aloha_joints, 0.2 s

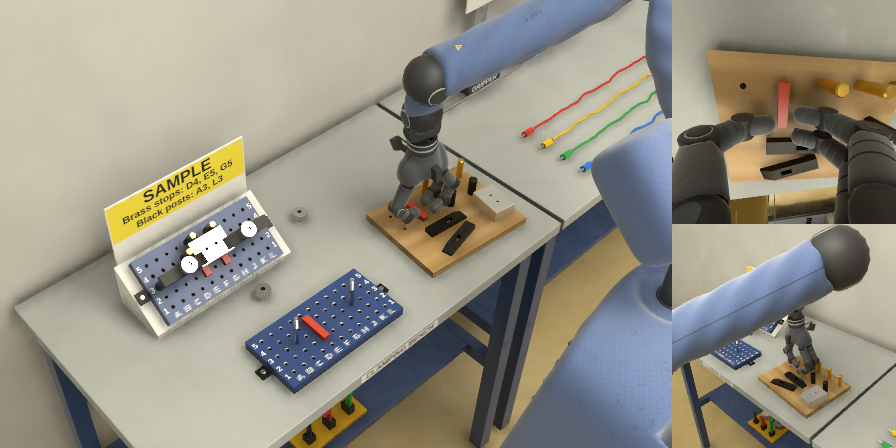R joints 120 33 -125 115 -69 14 -102, 689 -201 894, -1 -10 -100, -1 -100 10, 20, tips 0 -22 159, 15 20 160, -15 20 160. Torso joints 598. Base. Camera -259 766 2155, 57 -44 -70, -61 -79 1
[2.088, 0.573, -2.186, 2.015, -1.208, 0.237, -1.784, 0.13, 0.000, -0.022, 0.159, 0.015, 0.020, 0.160, -0.015, 0.020, 0.160, 0.598, 0.000, 0.000, 0.000]

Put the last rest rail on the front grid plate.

[2.070, 0.571, -2.189, 2.013, -1.200, 0.217, -1.783, 0.09, 0.000, -0.017, 0.159, 0.015, 0.016, 0.160, -0.015, 0.016, 0.160, 0.598, 0.000, 0.000, 0.000]
